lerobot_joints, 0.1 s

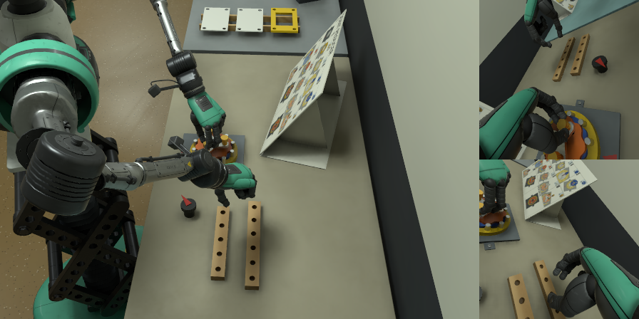R joints -3 109 -29 133 40 -21 56, 360 -299 129, 3 1 -100, 94 35 3, 30, tips 15 24 124, 23 69 125, 6 70 125, -10 40 66, -22 39 60. L joints 85 32 -114 114 51 -33 33, 356 -52 83, 2 -3 -100, -38 92 -3, 14, tips 16 -33 124, 24 -61 125, 7 -61 125, -10 -41 58, -21 -40 52. Torso joints 363. Base. Camera 141 -1041 1051, 21 67 -72, 95 -30 0
{"right_j1.pos": -3.2, "right_j2.pos": 108.6, "right_j3.pos": -29.1, "right_j4.pos": 133.0, "right_j5.pos": 40.1, "right_j6.pos": -20.8, "right_j7.pos": 55.7, "right_grip.pos": 31, "right_thumb_x.pos": 14.6, "right_thumb_y.pos": 24.0, "right_thumb_z.pos": 124.1, "right_index_x.pos": 23.3, "right_index_y.pos": 68.7, "right_index_z.pos": 124.9, "right_middle_x.pos": 6.1, "right_middle_y.pos": 69.5, "right_middle_z.pos": 125.2, "right_ring_x.pos": -10.3, "right_ring_y.pos": 39.7, "right_ring_z.pos": 65.6, "right_little_x.pos": -21.7, "right_little_y.pos": 38.9, "right_little_z.pos": 59.8, "left_j1.pos": 85.3, "left_j2.pos": 32.2, "left_j3.pos": -113.7, "left_j4.pos": 113.9, "left_j5.pos": 50.9, "left_j6.pos": -32.6, "left_j7.pos": 33.3, "left_grip.pos": 14, "left_thumb_x.pos": 15.6, "left_thumb_y.pos": -32.6, "left_thumb_z.pos": 123.6, "left_index_x.pos": 23.8, "left_index_y.pos": -61.1, "left_index_z.pos": 124.6, "left_middle_x.pos": 6.5, "left_middle_y.pos": -61.4, "left_middle_z.pos": 124.5, "left_ring_x.pos": -9.6, "left_ring_y.pos": -40.9, "left_ring_z.pos": 57.9, "left_little_x.pos": -21.5, "left_little_y.pos": -40.2, "left_little_z.pos": 52.3, "t1.pos": 363.0, "forward.pos": 0.0, "left.pos": 0.0, "turn_left.pos": 0.0}

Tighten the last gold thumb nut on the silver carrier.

{"right_j1.pos": -3.1, "right_j2.pos": 108.6, "right_j3.pos": -29.2, "right_j4.pos": 133.1, "right_j5.pos": 40.1, "right_j6.pos": -20.9, "right_j7.pos": 55.8, "right_grip.pos": 31, "right_thumb_x.pos": 14.7, "right_thumb_y.pos": 23.8, "right_thumb_z.pos": 124.1, "right_index_x.pos": 23.3, "right_index_y.pos": 68.8, "right_index_z.pos": 124.9, "right_middle_x.pos": 6.1, "right_middle_y.pos": 68.9, "right_middle_z.pos": 125.2, "right_ring_x.pos": -9.9, "right_ring_y.pos": 39.9, "right_ring_z.pos": 65.2, "right_little_x.pos": -21.1, "right_little_y.pos": 39.6, "right_little_z.pos": 59.3, "left_j1.pos": 78.0, "left_j2.pos": 33.5, "left_j3.pos": -107.5, "left_j4.pos": 117.1, "left_j5.pos": 37.3, "left_j6.pos": -43.7, "left_j7.pos": 50.0, "left_grip.pos": 16, "left_thumb_x.pos": 15.6, "left_thumb_y.pos": -31.6, "left_thumb_z.pos": 123.6, "left_index_x.pos": 23.7, "left_index_y.pos": -62.0, "left_index_z.pos": 124.8, "left_middle_x.pos": 6.5, "left_middle_y.pos": -62.6, "left_middle_z.pos": 124.6, "left_ring_x.pos": -9.7, "left_ring_y.pos": -40.8, "left_ring_z.pos": 59.1, "left_little_x.pos": -21.3, "left_little_y.pos": -39.8, "left_little_z.pos": 53.8, "t1.pos": 362.9, "forward.pos": -0.2, "left.pos": 0.0, "turn_left.pos": 0.0}
